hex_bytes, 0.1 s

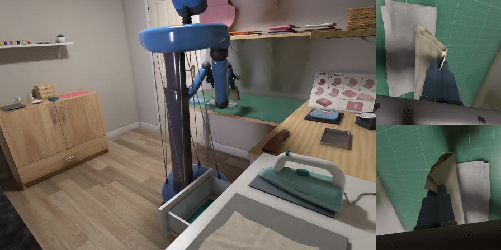R 369 406 1879, 34 86 39, -55 51 -65, 3. L 218 406 2009, 33 86 39, 56 -51 65, 3. Base. Camera 1380, -2 36 93, 100 6 0

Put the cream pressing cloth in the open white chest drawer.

800800800800800800FFF800800800800800800FFF7717EF799
